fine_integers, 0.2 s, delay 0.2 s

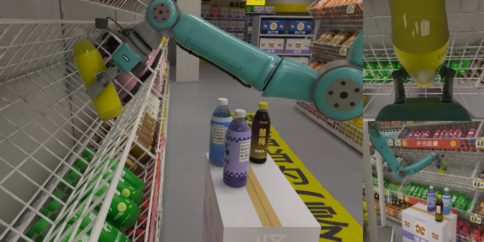R 962 350 836, 50 51 -70, 72 -70 0, 63. Camera 326 723 987, 65 -69 -31, -72 -69 1
96204,34980,83587,-24370,-10286,-10255,6289

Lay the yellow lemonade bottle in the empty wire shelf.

98209,36941,79698,-26410,-11159,-6830,5313
